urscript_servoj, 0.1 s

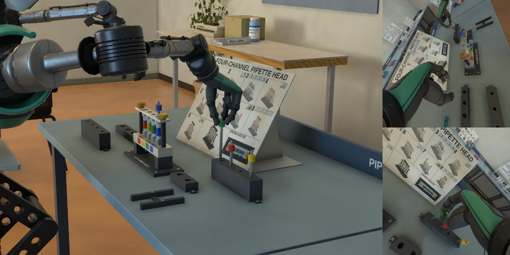R joints 122 58 -114 106 76 -54 44, 572 -215 165, 1 0 -100, 99 16 1, 10, tips 16 33 124, 24 57 125, 7 59 126, -10 40 61, -21 40 55. L joints 125 69 -107 106 118 -62 -28, 489 220 220, 0 0 -100, -49 87 0, 37, tips 15 -21 124, 24 -73 125, 6 -73 125, -10 -40 66, -21 -39 60. Torso joints 231. Base. Camera -206 -1621 548, 43 87 -24, 90 -44 0
servoj([2.1300, 1.0167, -1.9875, 1.8462, 1.3248, -0.9471, 0.7740]) # right
rq_move(229) # right
set_thumb([0.016, 0.033, 0.124]) # right
set_index([0.024, 0.057, 0.125]) # right
set_middle([0.007, 0.059, 0.126]) # right
set_ring([-0.010, 0.040, 0.061]) # right
set_little([-0.021, 0.040, 0.055]) # right
servoj([2.1749, 1.2116, -1.8636, 1.8487, 2.0556, -1.0862, -0.4967]) # left
rq_move(157) # left
set_thumb([0.015, -0.021, 0.124]) # left
set_index([0.024, -0.073, 0.125]) # left
set_middle([0.006, -0.073, 0.125]) # left
set_ring([-0.010, -0.040, 0.066]) # left
set_little([-0.021, -0.039, 0.060]) # left
set_torso([0.231])
set_base([0.000, 0.000, 0.0000])

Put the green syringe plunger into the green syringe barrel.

servoj([2.2076, 0.9787, -1.9715, 1.8429, 1.4010, -1.0076, 0.7669]) # right
rq_move(255) # right
set_thumb([0.015, 0.038, 0.123]) # right
set_index([0.023, 0.056, 0.125]) # right
set_middle([0.006, 0.056, 0.124]) # right
set_little([-0.021, 0.039, 0.056]) # right
servoj([2.1779, 1.2129, -1.8617, 1.8488, 2.0566, -1.0893, -0.4964]) # left
set_thumb([0.016, -0.021, 0.125]) # left
set_middle([0.006, -0.072, 0.125]) # left
set_torso([0.230])
set_base([0.000, 0.000, -0.0004])
